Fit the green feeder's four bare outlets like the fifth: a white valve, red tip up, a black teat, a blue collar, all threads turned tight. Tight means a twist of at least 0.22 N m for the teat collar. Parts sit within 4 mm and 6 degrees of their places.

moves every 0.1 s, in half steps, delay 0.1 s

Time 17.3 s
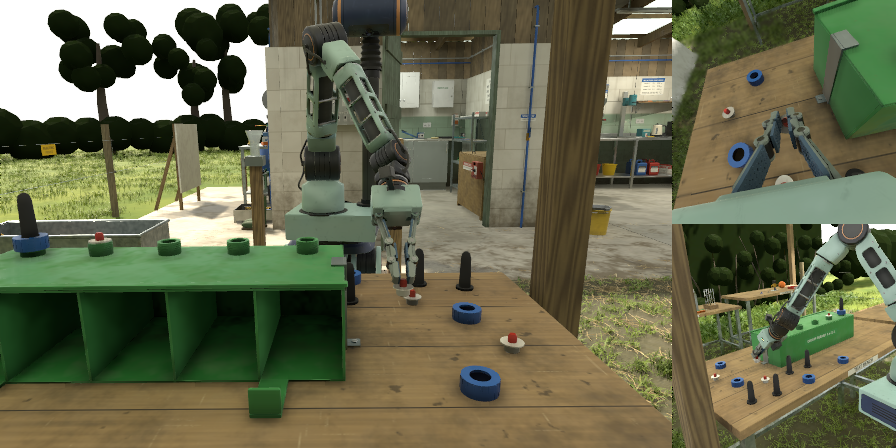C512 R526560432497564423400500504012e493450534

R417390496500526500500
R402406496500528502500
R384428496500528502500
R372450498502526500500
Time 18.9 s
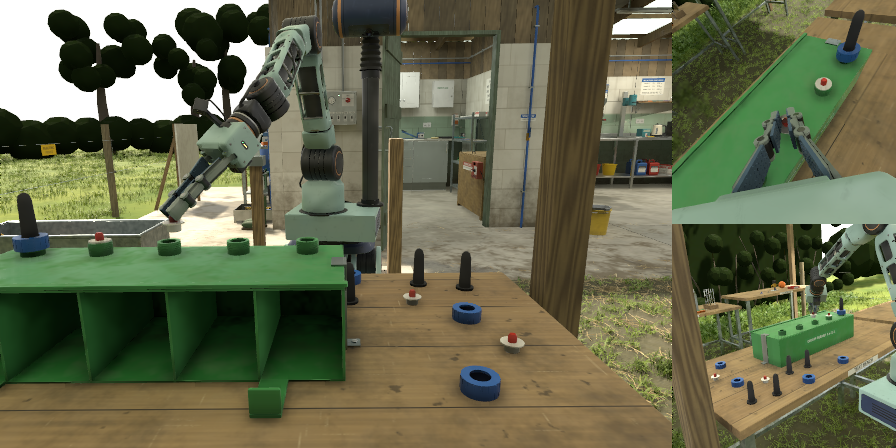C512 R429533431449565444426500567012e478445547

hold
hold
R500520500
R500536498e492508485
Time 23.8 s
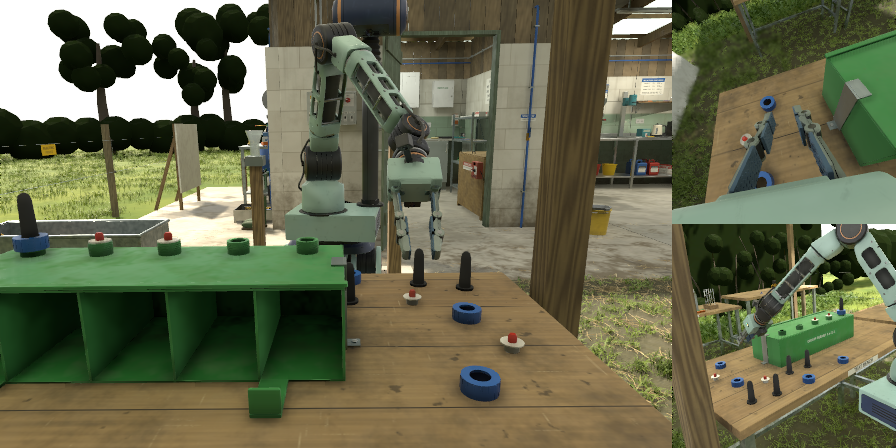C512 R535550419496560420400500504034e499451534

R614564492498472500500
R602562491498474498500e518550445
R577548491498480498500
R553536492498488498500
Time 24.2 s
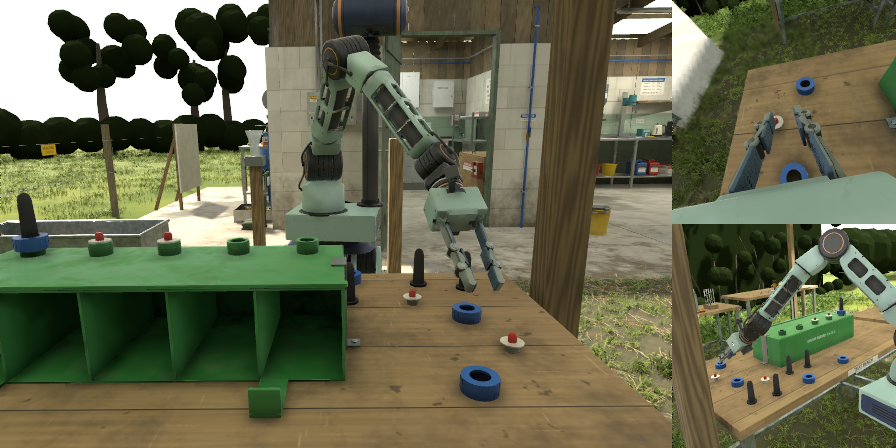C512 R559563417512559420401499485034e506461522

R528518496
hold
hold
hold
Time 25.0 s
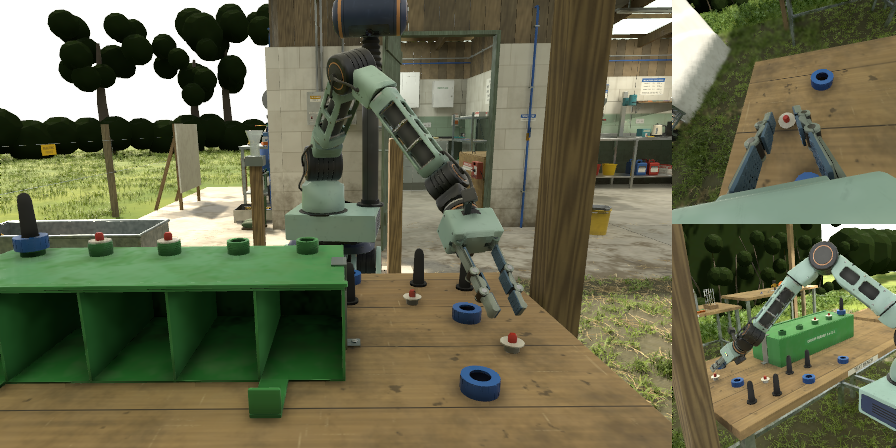C512 R565572412515558420402499482030e509470514

R505530475
R502520484
R503508493
R502502498
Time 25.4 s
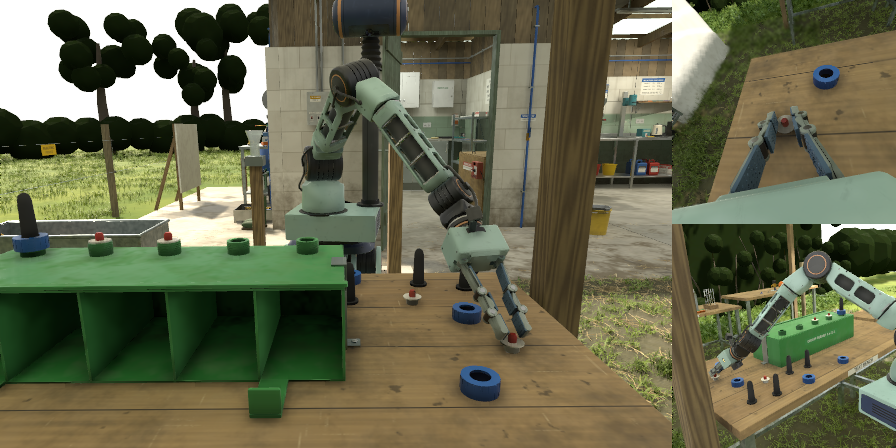C512 R566578407515558420402499482025e510477509

hold
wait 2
R500500500500500500482
hold
hold
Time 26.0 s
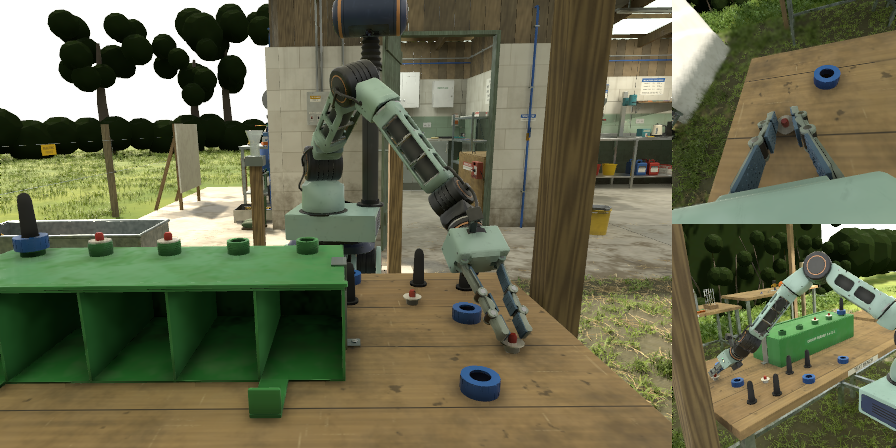C512 R566578407515558420402499482025e510477509

hold
hold
hold
R488492504
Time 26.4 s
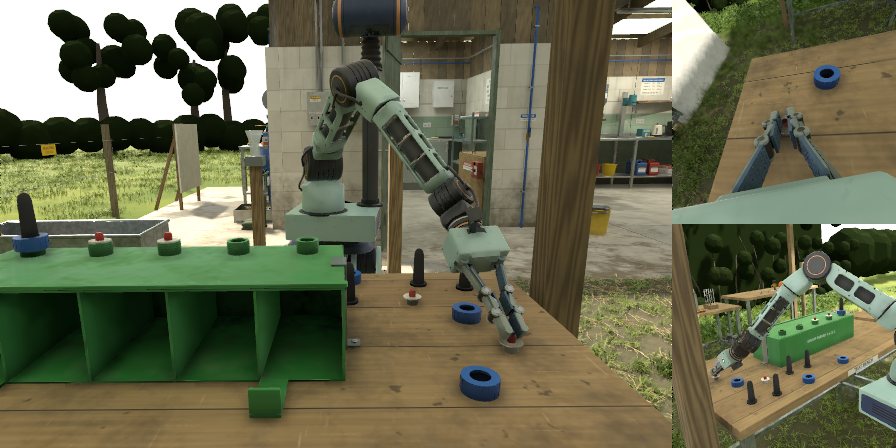C512 R566578407515558420402499482012e510477509

R467476509
R441456514500504500500
R420438518502510500500
R406426522502518500500
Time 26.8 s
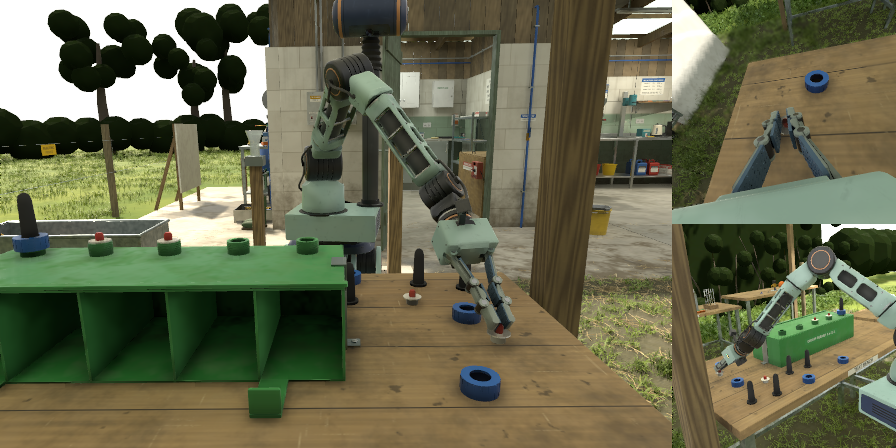C512 R559573409514558420402499483012e506472512

R398420525500524502500
R397418525500526502500
R395420525500528502500
R392424524502528500500
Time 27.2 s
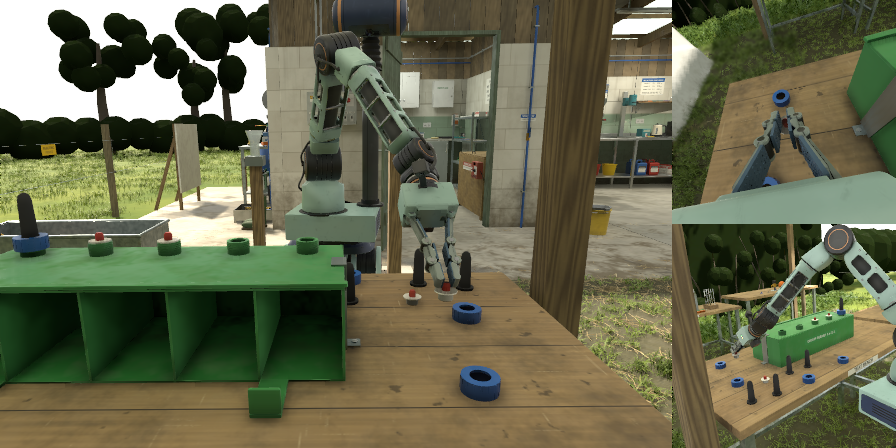C512 R541558413504558419400500495012e500457526

R388426522502528500500
R384432523500528500500
R382440523500528502500
R378450524500526502500
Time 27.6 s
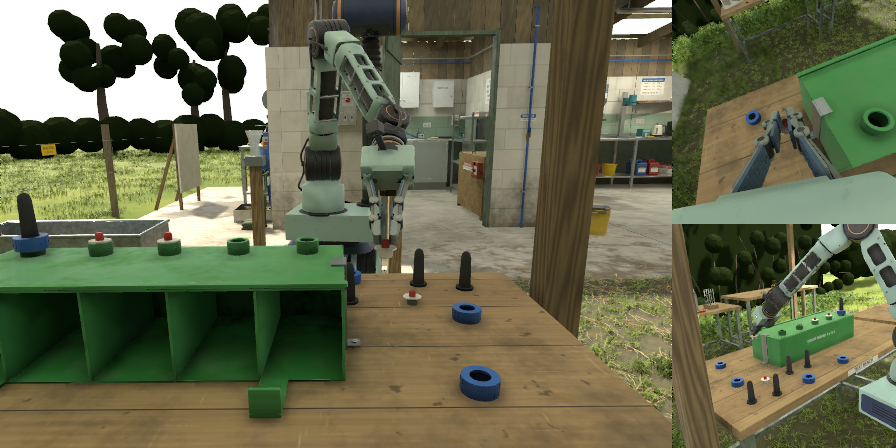C512 R518542419488558420401500515012e495447540

R372458524500526500500
R368470525500528500500
R368484523500528500500
R374498524500526502500
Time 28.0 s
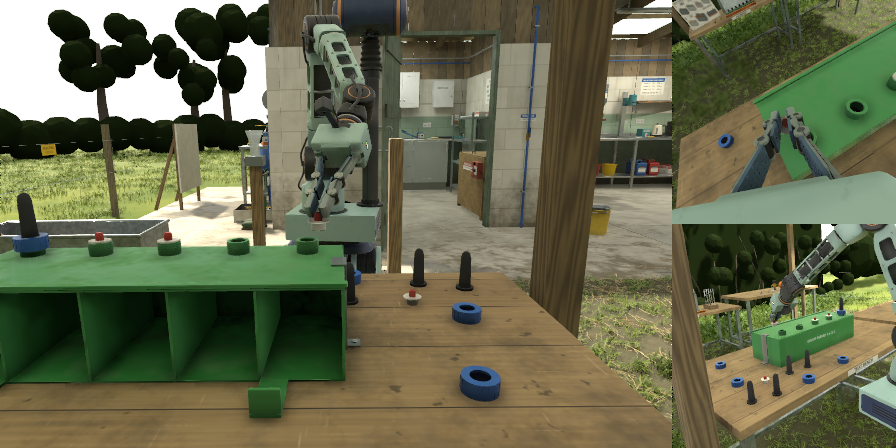C512 R491531424473558423406500534012e491443550

R380506523500524502500
R402512520500520500500
R423512515500514500500
R453508511500508500500
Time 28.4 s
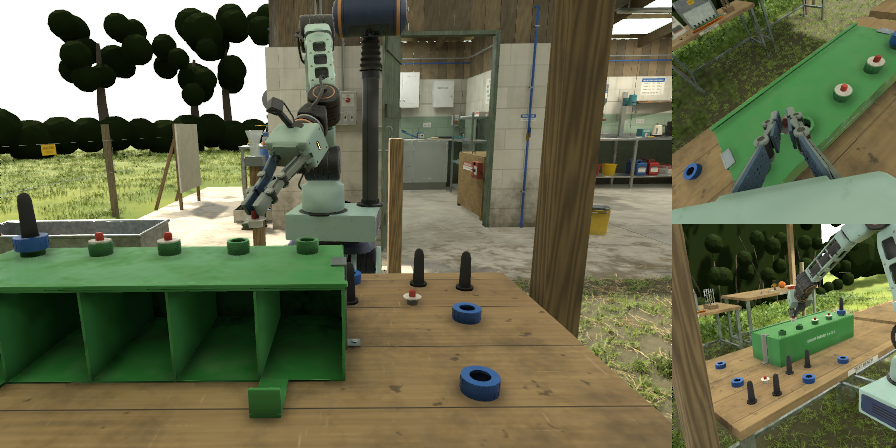C512 R462532430458558430414500551012e487442552

R480504505
hold
hold
hold
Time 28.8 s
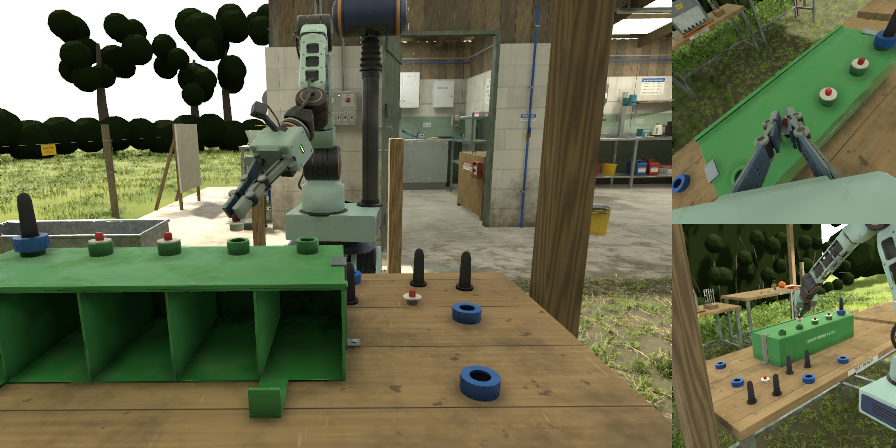C512 R456533431456558432416500554012e487442552

R500518498
R500534498
R500536498500502502500
R502524500
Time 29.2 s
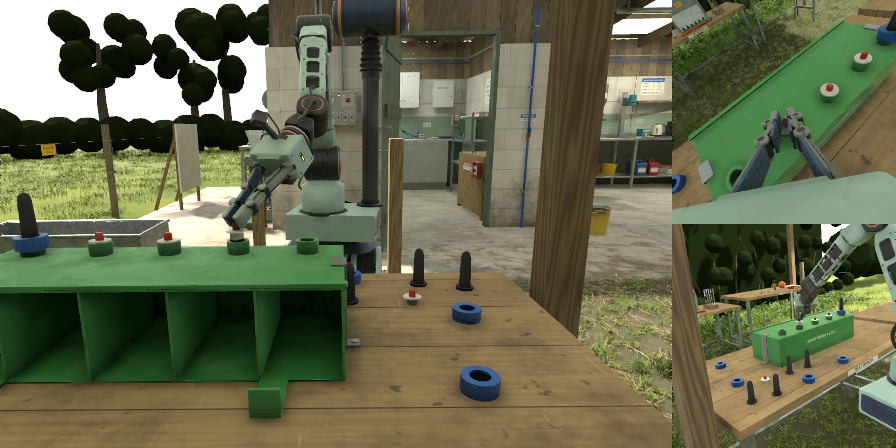C512 R456537431456558432416500554012e486443550

R500514500
hold
hold
R496518501492498485500e484500502
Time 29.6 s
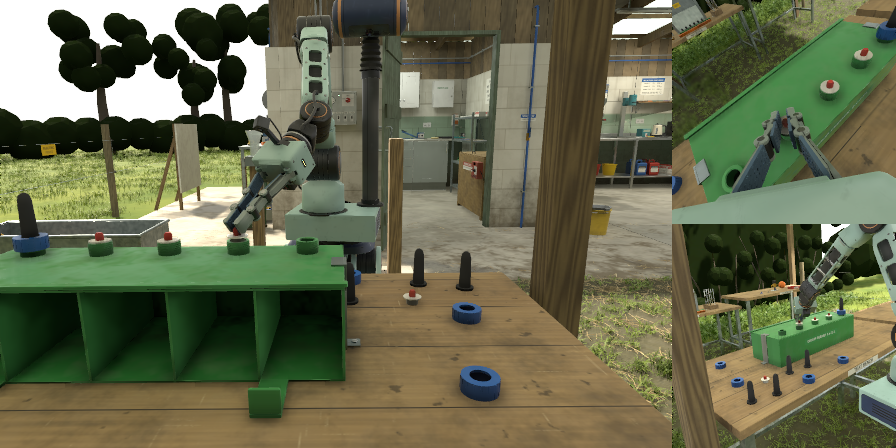C512 R456539431455558432417499555012e487444548

R494528503487498478500
R498530502499500494500
R506528499516502516500
R508528497526502529500
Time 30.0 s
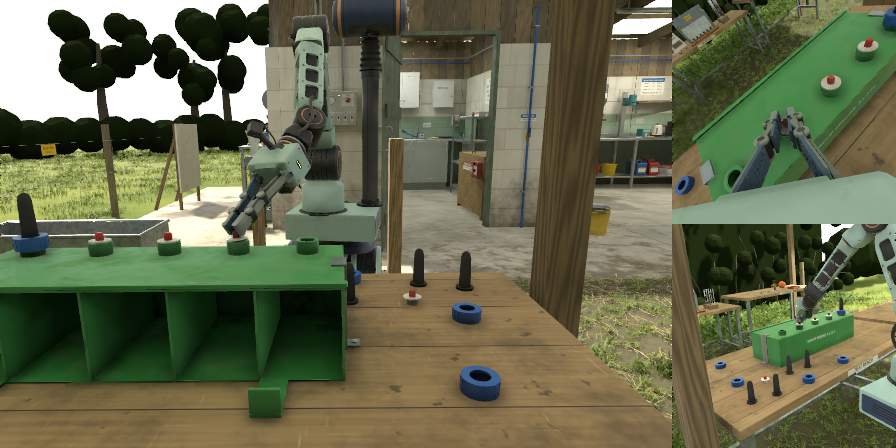C512 R456540431457556429416506555012e484443548

R508528497524498527500
R500526500501498496500
R492526503483498466500
R494526503492498475500
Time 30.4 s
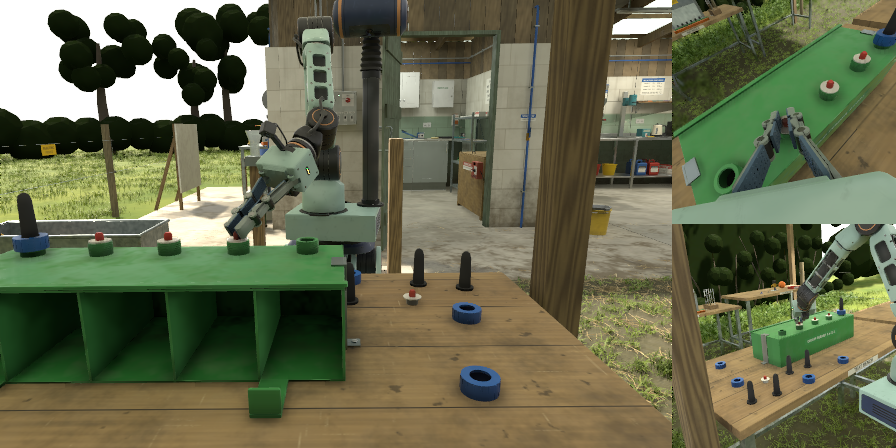C512 R457541431451556433417493555012e487445544

R500524500508502501500
hold
R500522500508500501500
hold
